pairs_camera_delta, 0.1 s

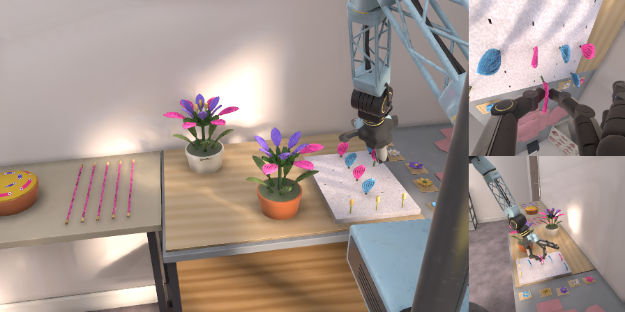R 435 -15 1423, 30 49 82, -18 -82 55, 4, tips 0 -15 176, 30 121 160, 0 11 178, -30 121 160. Camera 864, -3 -86 -51

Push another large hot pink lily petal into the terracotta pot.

position x=-1 y=-11 z=-7 rotation rx=-0.1 ry=+0.2 rz=+0.0 grip=-3 thumb thumb_x=+0 thumb_y=+1 thumb_z=+0 index index_x=+0 index_y=+1 index_z=-1 middle middle_x=+0 middle_y=-1 middle_z=-1 ring ring_x=+0 ring_y=+0 ring_z=+0
